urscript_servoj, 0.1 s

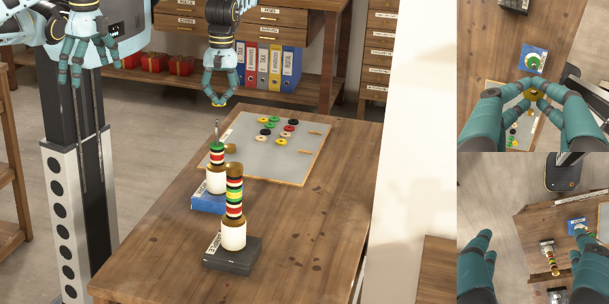R joints 171 81 -138 114 -67 115 123, 343 -380 452, 0 0 -100, 0 100 0, 112, tips 19 -66 131, 19 66 131, -19 66 131, -19 -66 131. L joints 92 12 -87 88 91 -87 102, 457 -47 291, 4 -11 -99, -90 -44 1, 0, tips 20 5 128, 19 -7 129, -19 -11 130, -19 13 130. Torso joints 870. Base. Camera 1265 -1345 953, -45 76 -47, 85 52 1
servoj([2.9828, 1.4191, -2.4096, 1.9962, -1.1679, 2.0108, 2.1551]) # right
rq_move(0) # right
set_thumb([0.019, -0.066, 0.131]) # right
set_index([0.019, 0.066, 0.131]) # right
set_middle([-0.019, 0.066, 0.131]) # right
set_ring([-0.019, -0.066, 0.131]) # right
servoj([1.6126, 0.2163, -1.5182, 1.5380, 1.5944, -1.5148, 1.7795]) # left
rq_move(255) # left
set_thumb([0.020, 0.005, 0.128]) # left
set_index([0.019, -0.007, 0.129]) # left
set_middle([-0.019, -0.011, 0.130]) # left
set_ring([-0.019, 0.013, 0.130]) # left
set_torso([0.870])
set_base([0.000, 0.000, 0.0000])

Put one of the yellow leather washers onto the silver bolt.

servoj([2.9830, 1.4189, -2.4092, 1.9968, -1.1664, 2.0104, 2.1562]) # right
servoj([1.6123, 0.1933, -1.5159, 1.5173, 1.5892, -1.5108, 1.7810]) # left
set_thumb([0.019, -0.003, 0.124]) # left
set_index([0.019, 0.009, 0.120]) # left
set_middle([-0.019, 0.009, 0.120]) # left
set_ring([-0.019, -0.007, 0.120]) # left
set_base([0.000, 0.000, -0.0002])
